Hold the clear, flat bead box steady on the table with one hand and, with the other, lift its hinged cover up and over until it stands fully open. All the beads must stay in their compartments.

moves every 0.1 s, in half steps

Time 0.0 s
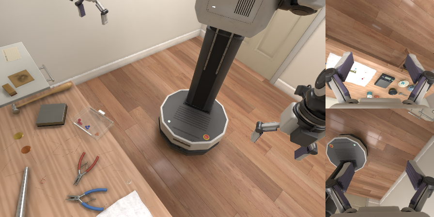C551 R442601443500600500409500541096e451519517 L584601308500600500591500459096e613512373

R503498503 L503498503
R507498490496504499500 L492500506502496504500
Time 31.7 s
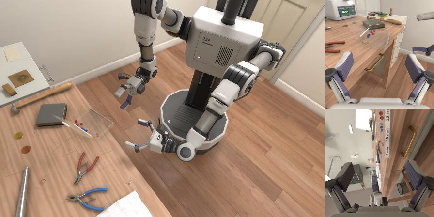C551 R471660385447518417510598515096e497572430 L489659349407507535535500594096e582610380

hold
hold
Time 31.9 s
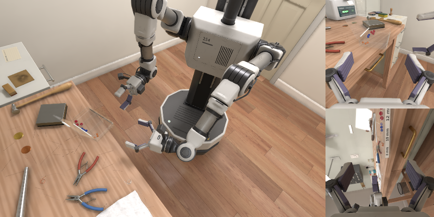C551 R471660385447518417510598515096e497572430 L489659349407507535535500594096e582610381

hold
hold
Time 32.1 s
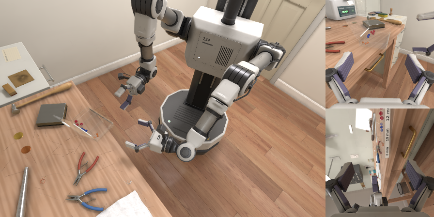C551 R471660385447518417510598515096e497572430 L489659349407507535535500594096e582610381

done
